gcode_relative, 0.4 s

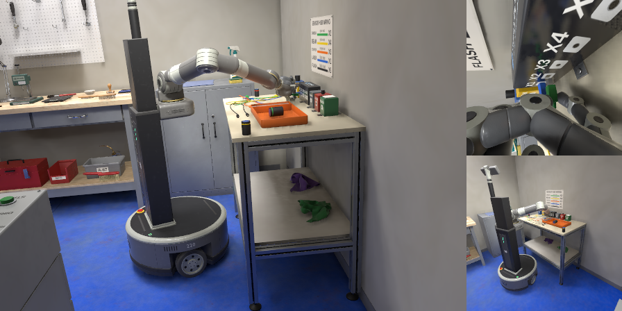R 749 -133 920, 79 48 -38, -31 -21 -93, 7, tips 0 1 165, 30 -52 60, 0 31 182, -30 -53 59. Base. Camera -406 -2128 1274, 33 89 -30, 93 -37 -8

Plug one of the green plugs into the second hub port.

G91 G1 X7.2 Y-2.7 Z-0.2 A0.7 B-0.3 C0.1 S0.0
